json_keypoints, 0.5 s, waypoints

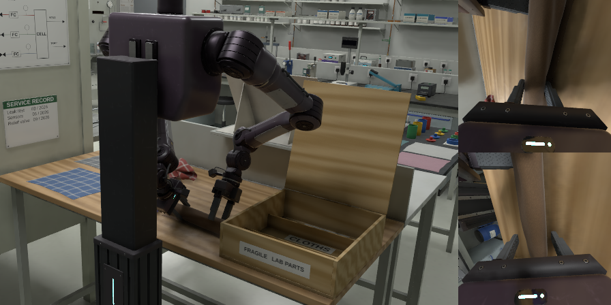R 222 -67 889, -51 0 -86, 86 0 -51, 68. L 208 73 883, 67 0 -74, -74 0 -67, 41. Base. Camera -982 -932 1544, 79 55 -28, 58 -81 4
{"right": {"points": [283.3, -66.8, 992.1, 184.6, -67.0, 911.0, 260.0, -66.7, 866.5]}, "left": {"points": [127.9, 72.8, 972.4, 185.6, 72.6, 862.8, 231.0, 72.7, 903.8]}, "base": [0.0, 0.0, 0.000]}

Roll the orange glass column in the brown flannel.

{"right": {"points": [277.1, -66.2, 983.4, 182.5, -66.7, 899.6, 251.0, -66.7, 859.7]}, "left": {"points": [127.7, 72.8, 972.3, 186.0, 72.5, 863.3, 230.3, 72.7, 903.4]}, "base": [-0.1, 0.2, 0.000]}
